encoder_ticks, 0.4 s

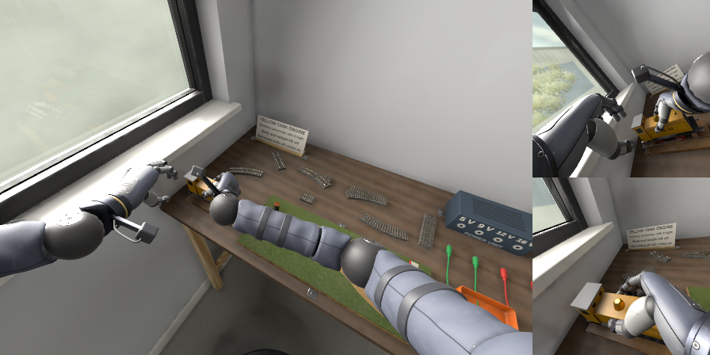R joints 47 -2 -72 80 -8 -67 128, 599 173 90, 40 65 -65, 85 -52 0, 41, tips 15 15 124, 21 70 125, 4 71 125, -12 71 122, -27 88 109. L joints 95 80 -120 138 -8 -47 96, 496 245 202, 56 -11 -82, -81 16 -57, 42, tips 15 -18 124, 24 -75 125, 6 -75 126, -10 -40 66, -21 -39 59. Torso joints 750. Base. Camera 131 0 613, 70 0 -72, 0 -100 0
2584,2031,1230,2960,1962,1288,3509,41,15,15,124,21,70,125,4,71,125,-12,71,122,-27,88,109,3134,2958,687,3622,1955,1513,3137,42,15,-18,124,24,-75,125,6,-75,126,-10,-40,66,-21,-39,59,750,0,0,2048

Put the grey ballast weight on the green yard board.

2623,2031,1257,3018,2008,1219,3471,26,16,36,121,21,58,123,4,63,123,-12,67,121,-27,89,109,3135,2958,687,3622,1956,1513,3137,42,15,-18,124,24,-75,125,6,-75,126,-10,-40,65,-21,-39,59,750,0,0,2048
